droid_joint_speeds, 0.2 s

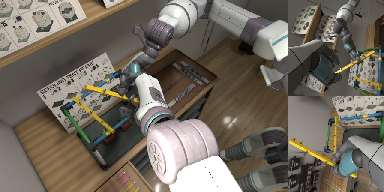R joints 89 62 -67 125 84 -55 129, 613 -72 449, 3 95 -31, 66 -26 -71, 3, tips 22 47 153, 35 70 155, 11 71 154. L joints 143 57 -111 125 100 -23 -27, 602 35 585, 63 -27 -73, 5 95 -30, 29, tips 21 -34 153, 34 -83 155, 9 -82 154. Torso joints 534. Base. Camera 532 303 1003, 4 -57 -82, -100 -6 -1

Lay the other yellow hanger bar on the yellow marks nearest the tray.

[0.06, -0.40, 0.00, -0.06, -0.31, -0.13, 0.54, 1.00, 0.000, 0.000, 0.000, 0.000, 0.000, 0.000, 0.000, 0.000, 0.000, 0.01, 0.00, 0.00, 0.00, -0.01, 0.00, 0.02, 0.76, 0.000, 0.000, 0.000, 0.000, 0.000, 0.000, 0.000, 0.000, 0.000, 0.000, 0.000, 0.000, 0.00]
